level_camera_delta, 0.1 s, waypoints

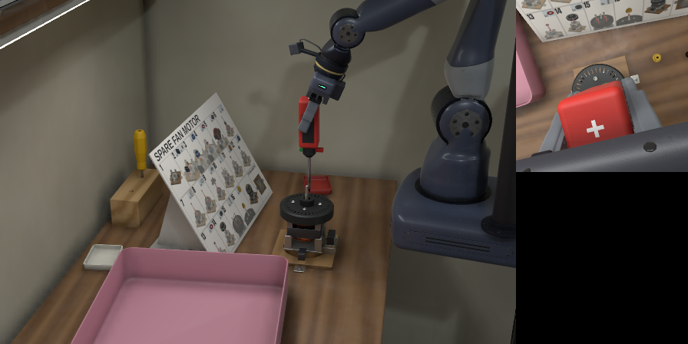R 102 611 1627, -36 93 5, 17 1 99, 42. Base. Camera 912, 0 41 91, 100 0 0

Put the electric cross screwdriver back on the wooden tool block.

R437446530503500514490 B500500500
